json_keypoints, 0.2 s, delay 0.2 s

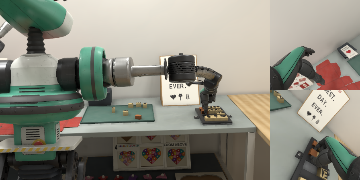R 429 -668 29, 6 -3 -100, 100 1 6, 10, tips 15 31 123, 15 67 125, 6 45 63, -10 43 56, -22 42 51. L 587 51 401, 0 0 -100, -100 0 0, 96, tips 15 12 123, 21 -106 124, 4 -106 125, -13 -107 122, -28 -104 102. Base. Camera -1196 -366 551, 97 2 -25, 1 -100 -4
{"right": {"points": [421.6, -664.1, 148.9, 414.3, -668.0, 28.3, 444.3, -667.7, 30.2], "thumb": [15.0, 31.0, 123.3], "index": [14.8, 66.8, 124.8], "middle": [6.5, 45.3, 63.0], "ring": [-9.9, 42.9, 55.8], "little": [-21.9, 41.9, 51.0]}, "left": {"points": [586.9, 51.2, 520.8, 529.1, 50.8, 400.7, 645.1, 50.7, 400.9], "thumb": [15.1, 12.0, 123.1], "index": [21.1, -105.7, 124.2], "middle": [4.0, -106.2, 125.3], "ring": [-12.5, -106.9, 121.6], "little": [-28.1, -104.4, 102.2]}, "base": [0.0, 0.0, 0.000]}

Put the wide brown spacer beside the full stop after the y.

{"right": {"points": [436.1, -665.7, 148.3, 422.4, -667.7, 28.7, 442.4, -667.6, 28.1], "thumb": [15.4, 39.8, 120.9], "index": [16.6, 54.9, 121.8], "middle": [6.5, 45.4, 63.0], "ring": [-10.0, 43.1, 55.6], "little": [-21.6, 41.9, 51.1]}, "left": {"points": [586.7, 51.1, 521.0, 528.9, 50.6, 400.9, 644.9, 50.6, 401.1]}, "base": [0.0, 0.0, -0.001]}
